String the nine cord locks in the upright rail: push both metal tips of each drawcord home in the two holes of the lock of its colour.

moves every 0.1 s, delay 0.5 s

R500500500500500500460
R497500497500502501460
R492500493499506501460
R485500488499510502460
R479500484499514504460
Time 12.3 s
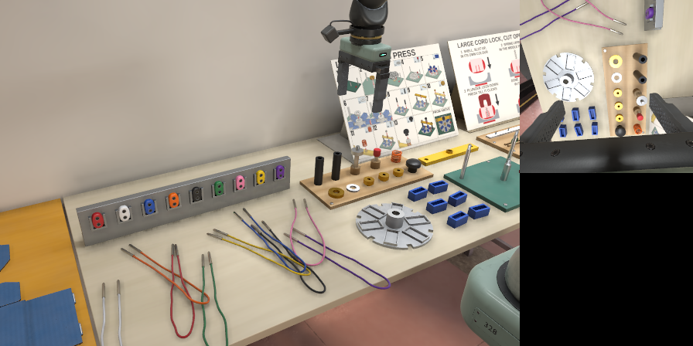C530 R553585477500600500454500589110e590493401

R476500480499516505476
R474502479498517505500
R473502479499518504500
R473502479499518505500
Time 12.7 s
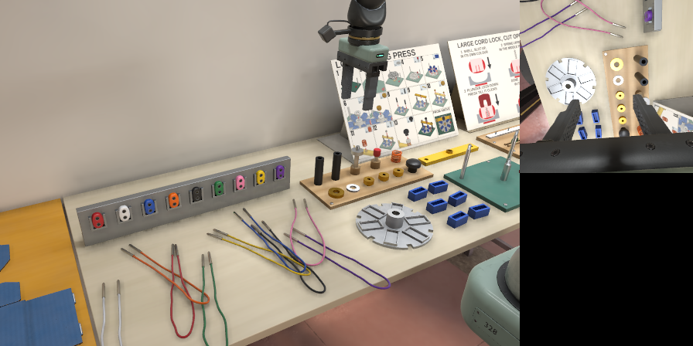C530 R550585474498600499462500592036e589493400

R474503478500518505500
R474504478500518505500
R473504478500518505500
R474505479500518505500
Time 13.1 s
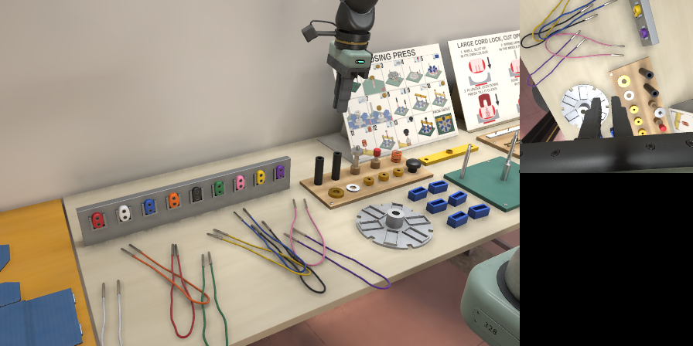C530 R538586465491600499487500599012e588491395

R475506479501518505500
R475506478502518505500
R475507479502518505500
R475507479502518505500
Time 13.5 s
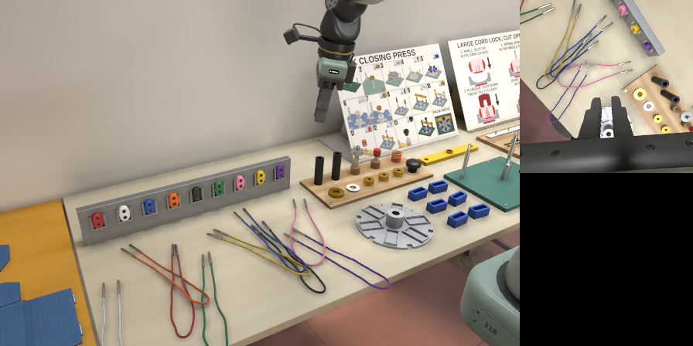C530 R527587455484599503515500599012e588490390

R475508479502518505500
R475509479503518505500
R476511479503519504500
R476511479503519504500
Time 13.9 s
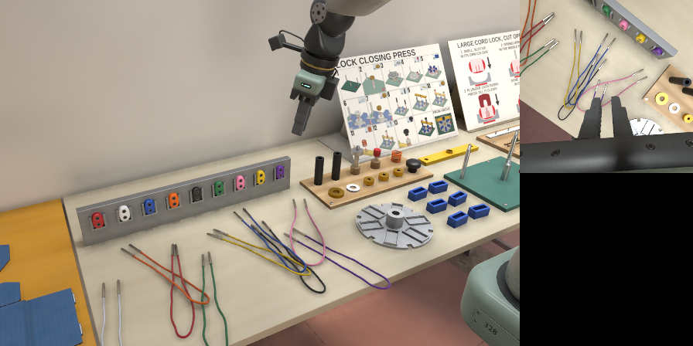C530 R514591445478597511545500589012e586490386

R476511479503518503500
R477512479503518503500
R477513479504519503500
R477514479505519503500
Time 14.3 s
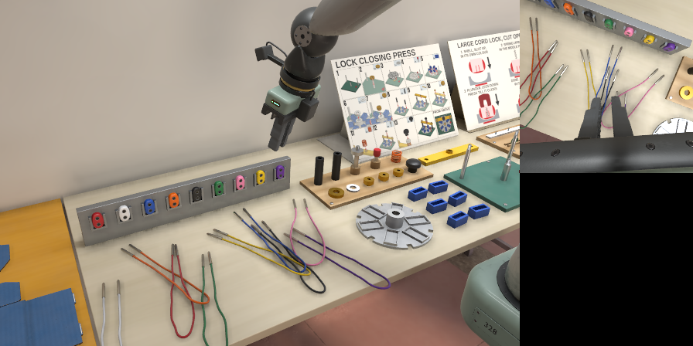C530 R503595436476595522568500573012e582490381

R477515479505518503500
R478515480504518503500
R478516480504518502500
R478517480505518501500
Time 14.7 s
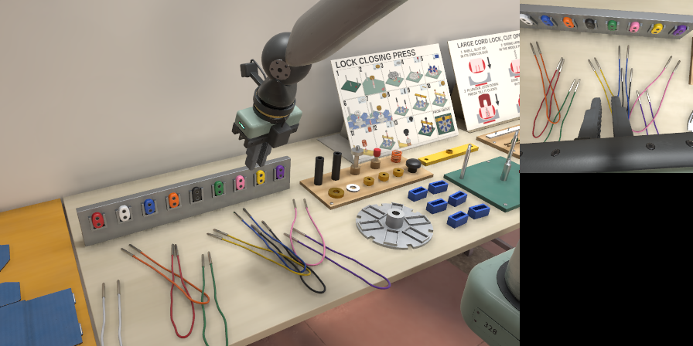C530 R494600428479592532584500555012e571493374

R479518481505516501500e471525476
R481517482503513501500
R483516485502508501500
R485514487501503500500
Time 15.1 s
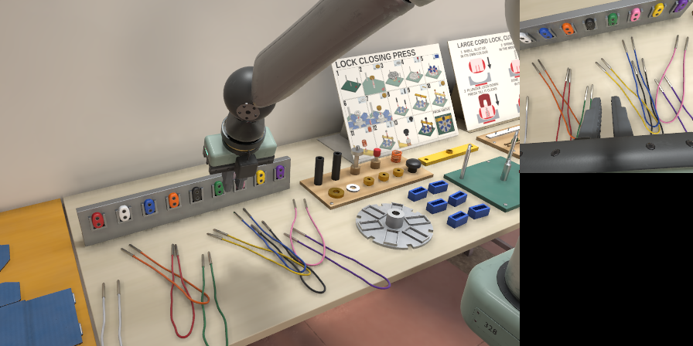C530 R484606419487589543596500529012e558501362

R489511490
R493507494
R496504496
hold
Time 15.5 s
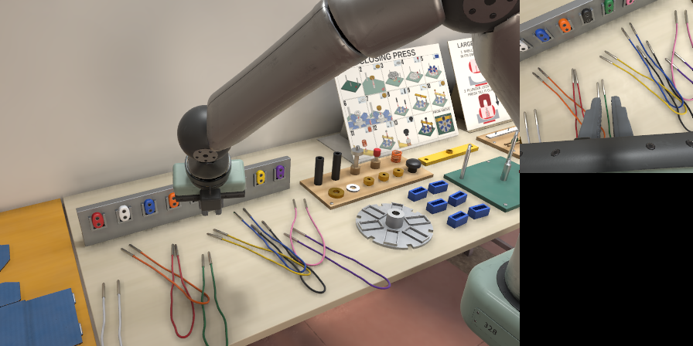C530 R475615410495586550600500510012e547511353

hold
R499502501500500501500
R498510507500500503500
R497519514499499506500
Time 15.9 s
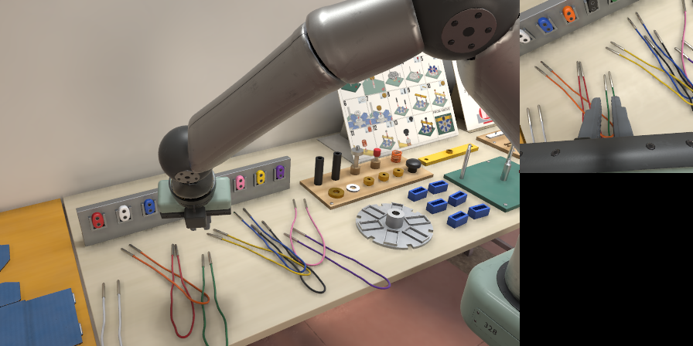C530 R472617408495587550600500510012e544515351

R495530521499499509500
R494538525499499511500
R494543524499499510500
R495542520499499508500
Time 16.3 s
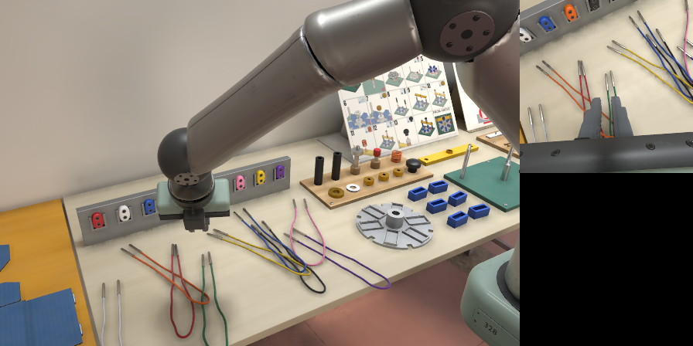C530 R471620410492586550599503510012e543515351

R498534511
R500524504
R500515499
R500510499
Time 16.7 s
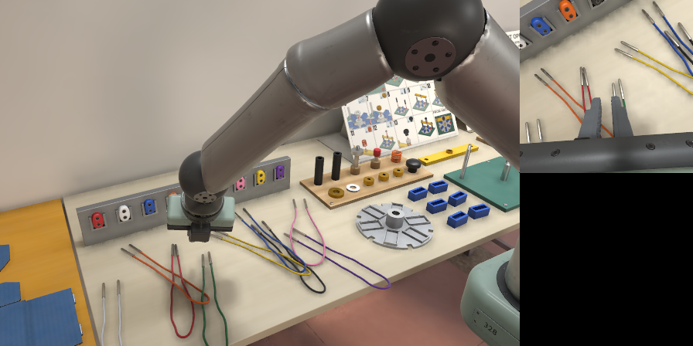C530 R469635419481585548598516511012e536523355

R500505500
hold
R502504500500500498500
R504504501500500496500
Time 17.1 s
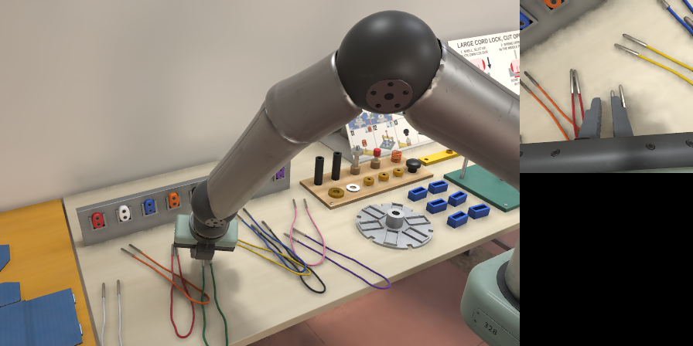C530 R468646422478585548597519511012e530530356

R504504501500500493500
R504505501501500491500
R503505501501500490500
R501503500501500491500
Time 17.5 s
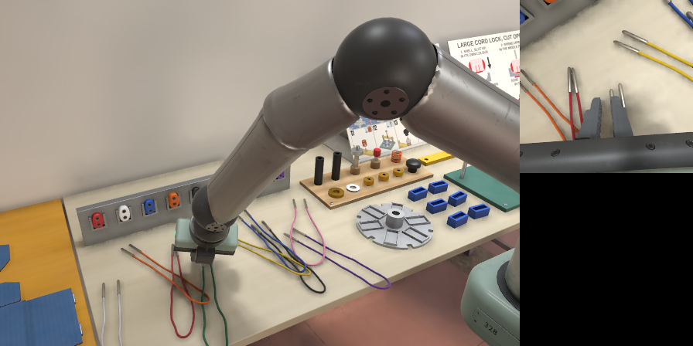C530 R469647422478585548598519511012e530531355

R500500496501500494500
R500500491500500497500
R499501493500500498500
hold
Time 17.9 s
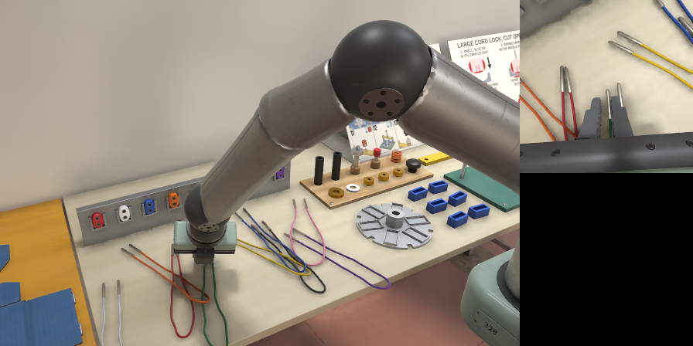C530 R470649422489586549599506512012e529533357

R500501500
hold
hold
hold
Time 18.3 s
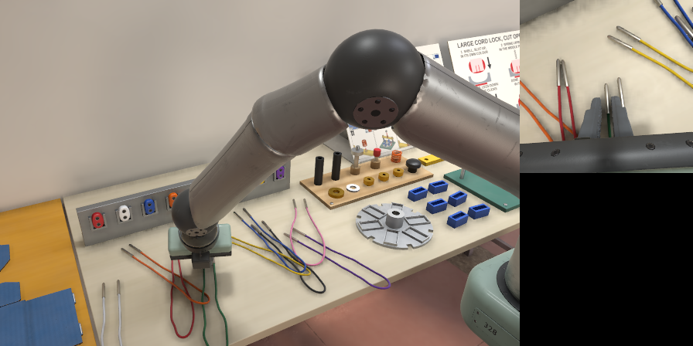C530 R470649419494587550599500512012e528534356

hold
hold
hold
hold
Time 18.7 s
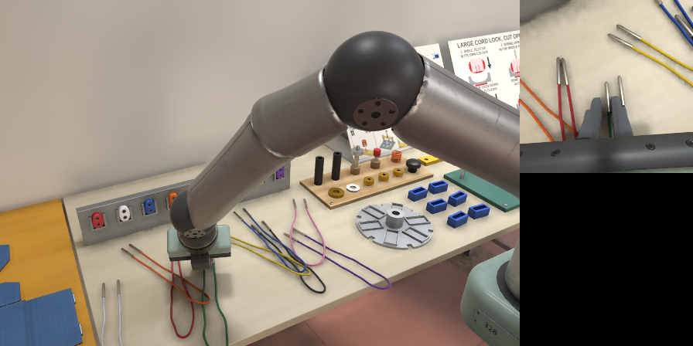C530 R470649419494587550599500512012e528534356

R500501500500500500487
hold
hold
hold
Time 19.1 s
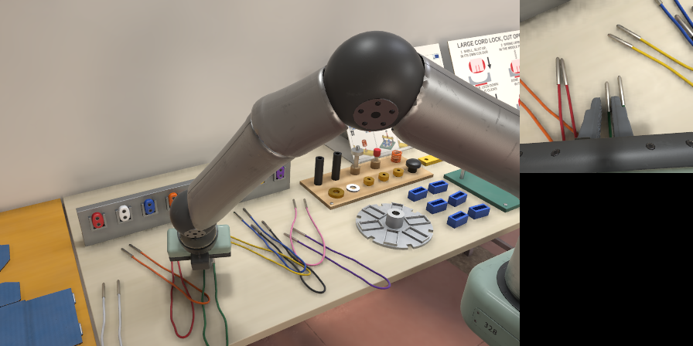C530 R470649419494587550599500512012e528534356

R500500500
R501494500
R501486502
R504475508500497500500
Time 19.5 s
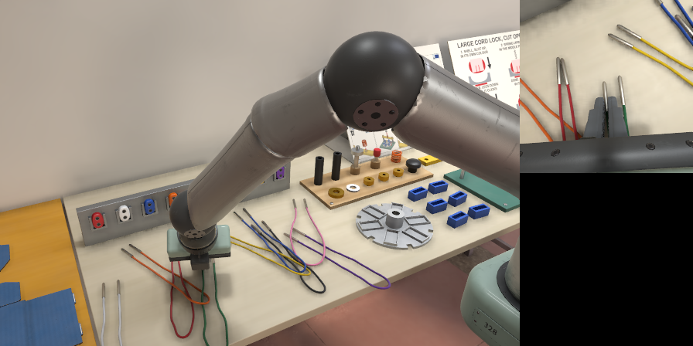C530 R470649419494587550599500512004e528534356

R508470516500495500500e516472515
R514473526500492500500
R518482535500489500500
R520491539500488500500
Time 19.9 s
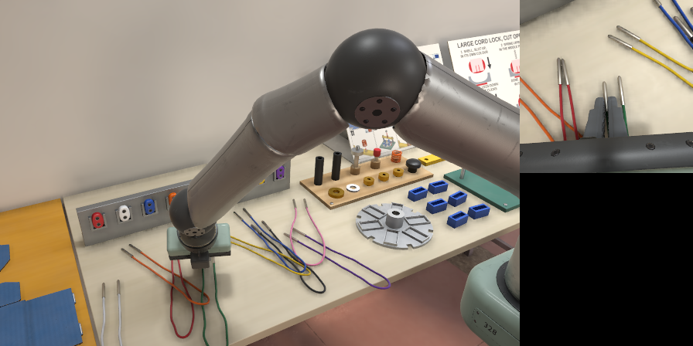C530 R470646419494587550599500512004e529532356

R520497541500487500500
R517501543500487500500
R512503543500488500500
R502504536500491500500
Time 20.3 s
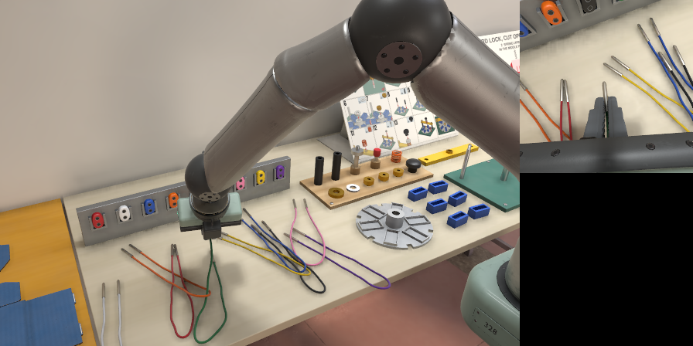C530 R476635430488587549597500524004e536521365

R492504528500495500500
R490503519
R493501513
R496499507500500501500
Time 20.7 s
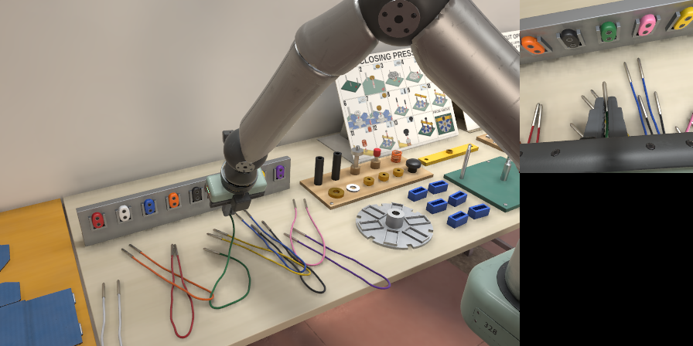C530 R484635451479587545590499543004e540517381

R498500504
hold
hold
hold
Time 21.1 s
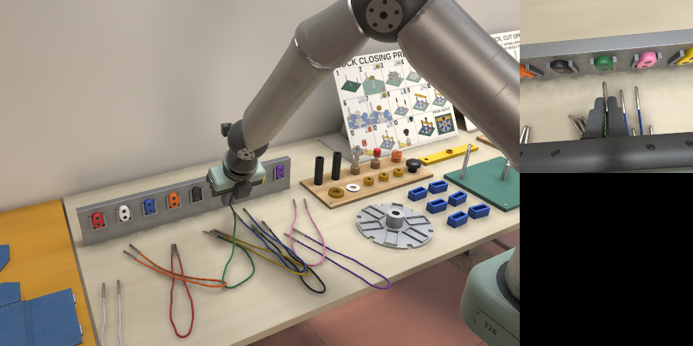C530 R480636458477587545589499546004e540520390

hold
hold
hold
R498500504
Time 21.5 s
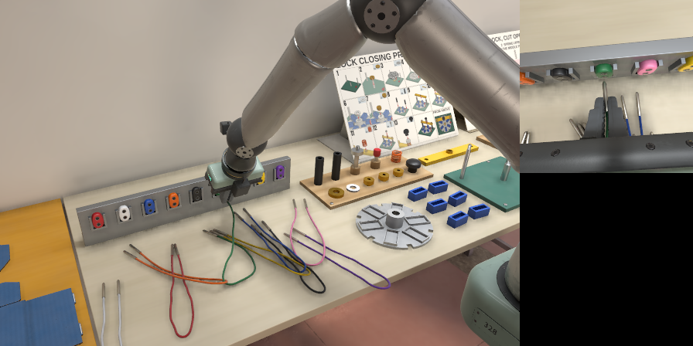C530 R480636459477586544589500546004e540520391

R496499508
R496500508
R496500507
R495500508500499500500
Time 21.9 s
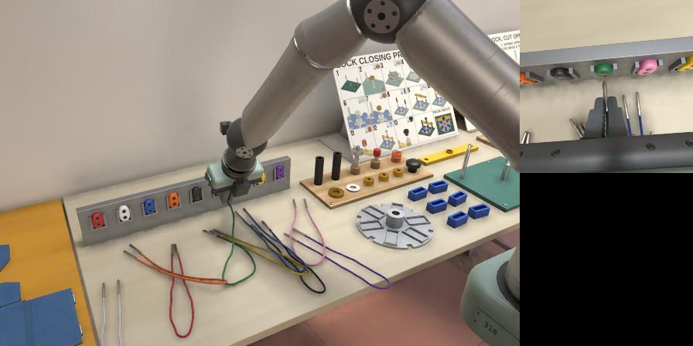C530 R480636459477586544589500546004e540520391

R495500509
R495500507
R495500508
hold
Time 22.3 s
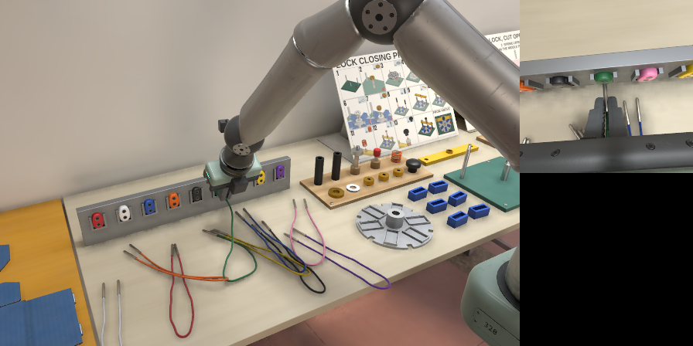C530 R478636462477587544589500546004e540521394

hold
R498499504
hold
hold
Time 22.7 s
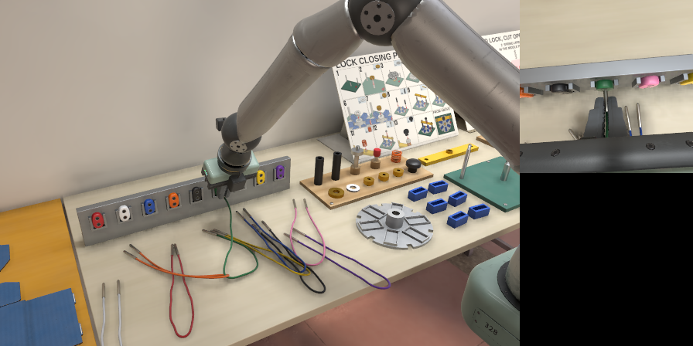C530 R477636464477587544589500546004e540522397

hold
R499499501
R500499500
R500499499
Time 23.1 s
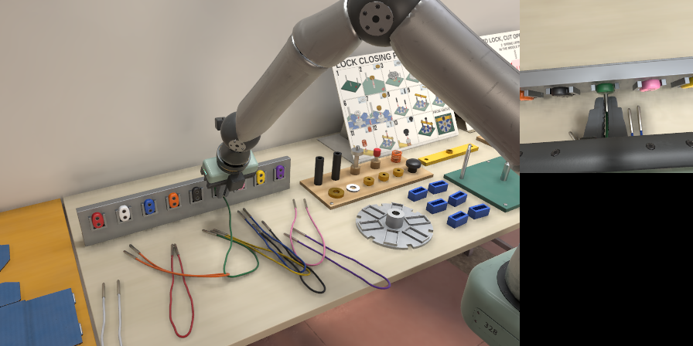C530 R477636464477587543589500546004e540522397

hold
hold
R500499499500500500510
R500499499500500500509
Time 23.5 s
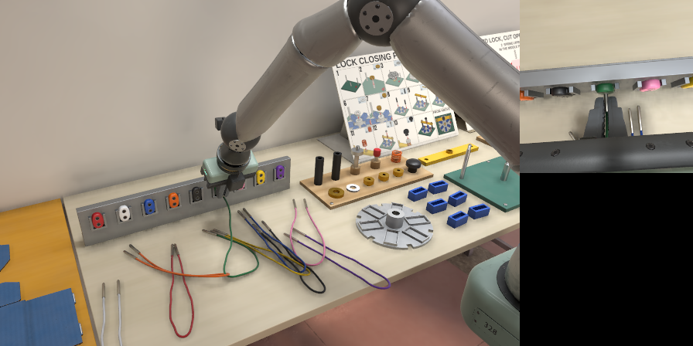C530 R477636464477587544589500546004e540522397

hold
hold
R501496500
R501489499500498500500
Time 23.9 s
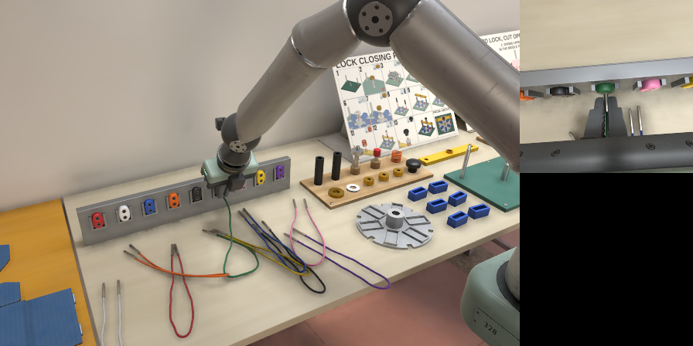C530 R477636464477587544589500546013e540522396

R501480493500492500500
R502474483500484500500
R503477472500478500500
R503490461500475500500
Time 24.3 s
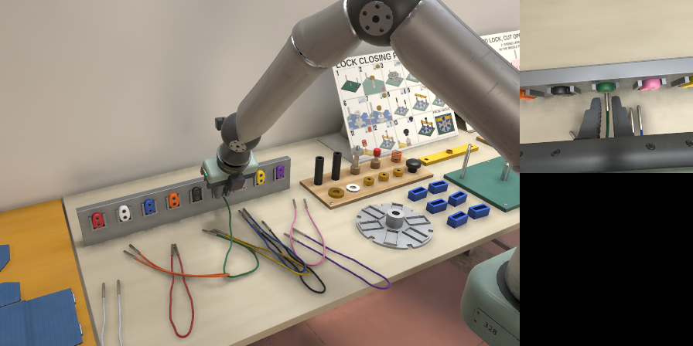C530 R477635464477587544588500547013e540522396

R502502459500476500500
R502508465500480500500
R502510476499486500500
R501509486499493500500
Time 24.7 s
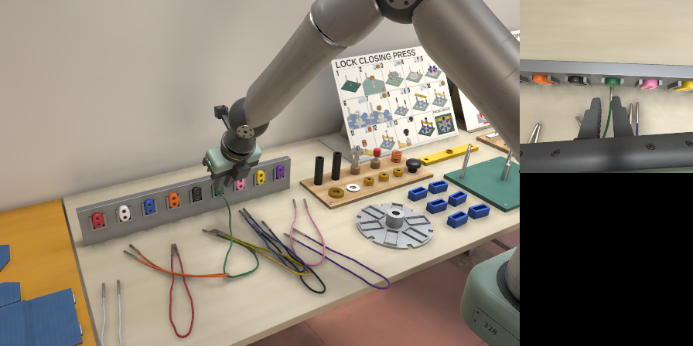C530 R478625455466587537573500568013e550512397

R501506493
hold
hold
hold
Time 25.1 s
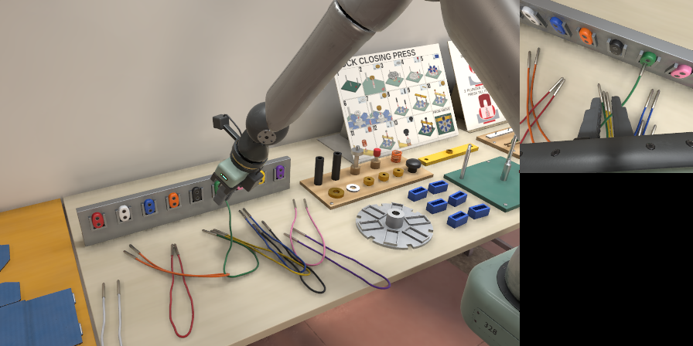C530 R479628442458587527554500584013e556508399

hold
hold
hold
hold
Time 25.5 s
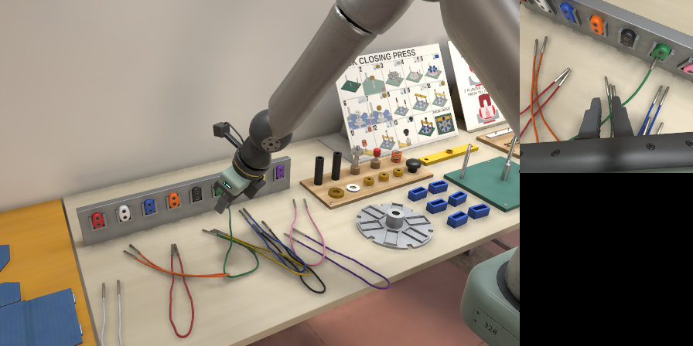C530 R479629440457587526552500585013e555508399

hold
hold
hold
hold
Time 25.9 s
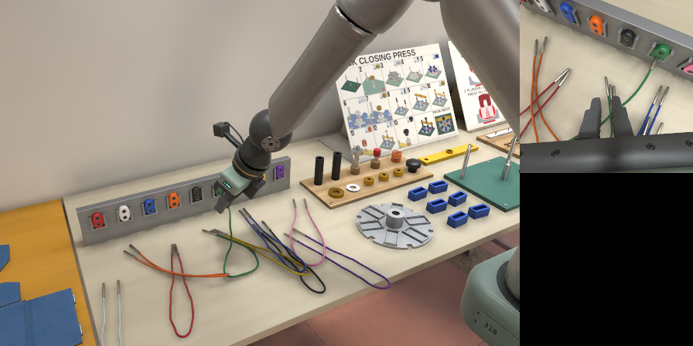C530 R479629440457587526552500585013e555509399

hold
hold
hold
hold
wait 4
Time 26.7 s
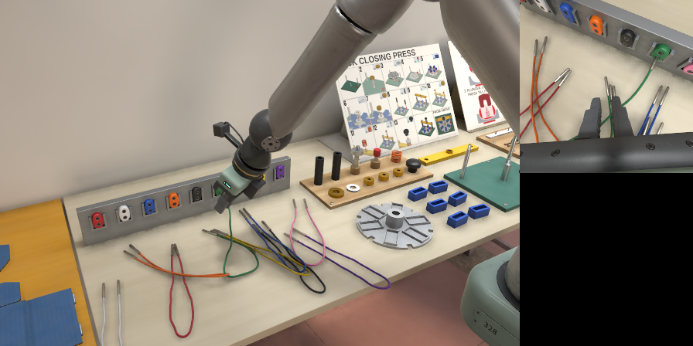C530 R479629440457587526552500585013e555509399

hold
hold
hold
hold
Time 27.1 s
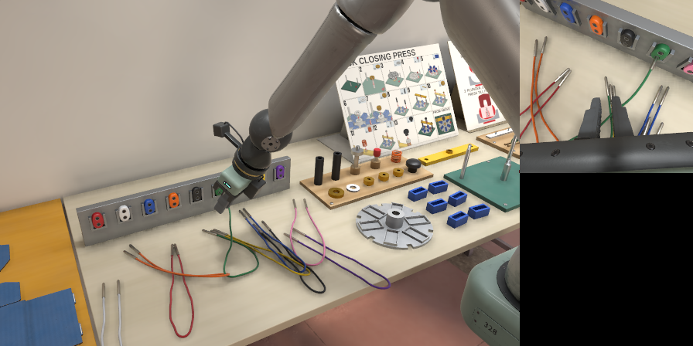C530 R479629440457587526552500585013e555509399

hold
R495504501496499504500
R490508503492497508500
R487512506489496510500
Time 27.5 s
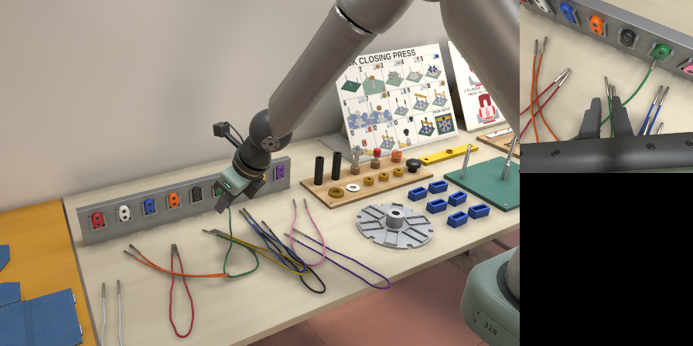C530 R479629440457587526552500585013e555509399

R485514505486496513500
R486517505484496514500
R488521505484496514500
R492521504489498510500
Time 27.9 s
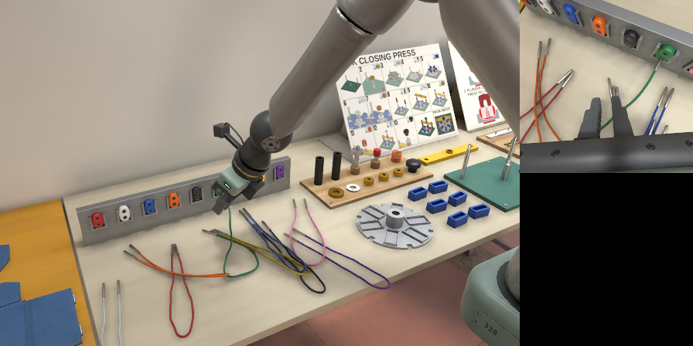C530 R476632441450585518550511586013e558511407

R497520503
R499516499499499502500
R500512500
R500507501
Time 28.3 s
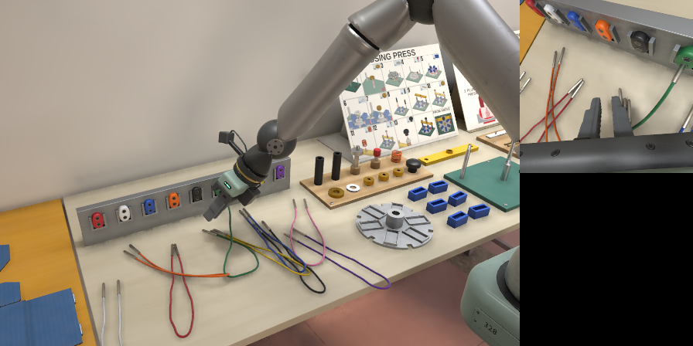C530 R471639442436577499542536584013e570528437

hold
R501504502503500498500
R503505504507501496500
R503507505512501493500
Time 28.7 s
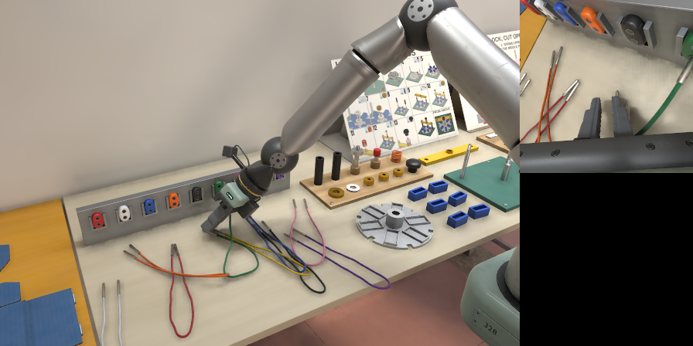C530 R470646443433574495539541583013e571536444

R503508506516500491500
R502508503517500491500
R501507502517500491500
R503506499513501492500
